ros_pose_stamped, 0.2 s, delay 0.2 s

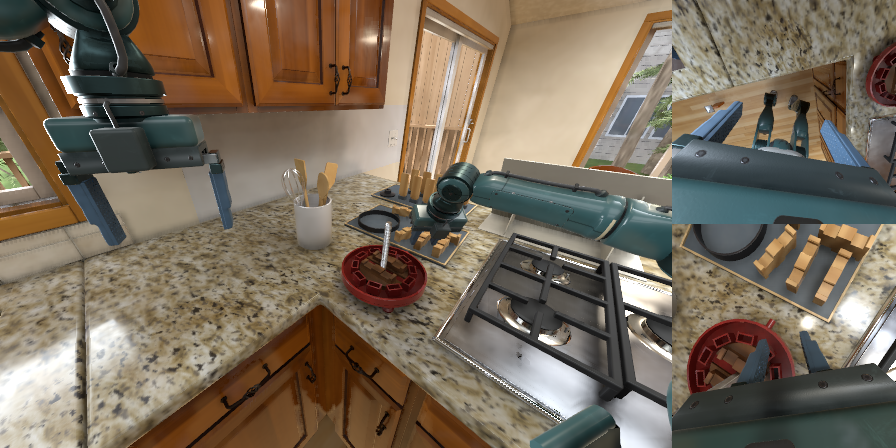R 520 -408 111, 42 -14 -90, -34 -94 -1, 44. L 408 85 300, 0 0 -100, 0 -100 0, 110. Base. Camera 115 -29 433, 83 -28 -48, -31 -95 0
right_pose: {position: {x: 0.5201, y: -0.4077, z: 0.1112}, orientation: {x: 0.959, y: -0.172, z: 0.224, w: 0.034}}
right_gripper: {position: 0.0436}
left_pose: {position: {x: 0.4078, y: 0.0854, z: 0.3003}, orientation: {x: 1.000, y: 0.001, z: 0.000, w: 0.000}}
left_gripper: {position: 0.1100}
base: {forward: 0.0000, left: 0.0000, turn_left: 0.000}

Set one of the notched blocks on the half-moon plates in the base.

right_pose: {position: {x: 0.5532, y: -0.4957, z: 0.0954}, orientation: {x: 0.863, y: -0.466, z: 0.174, w: 0.087}}
right_gripper: {position: 0.0438}
left_pose: {position: {x: 0.4079, y: 0.0852, z: 0.3009}, orientation: {x: 1.000, y: 0.001, z: 0.000, w: 0.000}}
base: {forward: 0.0002, left: 0.0001, turn_left: 0.000}
